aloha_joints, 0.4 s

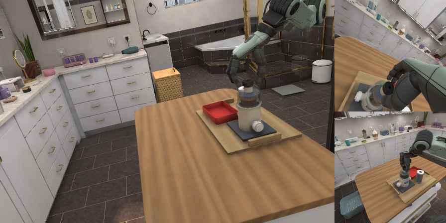R joints -58 6 102 -31 -87 54, 425 377 991, 0 1 -100, 100 -1 0, 48, tips 20 23 149, 31 90 150, 8 90 150, -13 48 80. Torso joints 834. Camera 532 1219 1271, 22 -90 -39, -97 -16 -18
[-1.013, 0.113, 1.779, -0.535, -1.517, 0.949, 0.42, 0.020, 0.023, 0.149, 0.031, 0.090, 0.150, 0.008, 0.090, 0.150, -0.013, 0.048, 0.080, 0.834]

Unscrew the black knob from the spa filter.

[-1.075, 0.272, 1.568, -0.668, -1.829, 1.470, 0.24, 0.020, 0.035, 0.149, 0.031, 0.078, 0.150, 0.008, 0.081, 0.150, -0.013, 0.048, 0.079, 0.834]
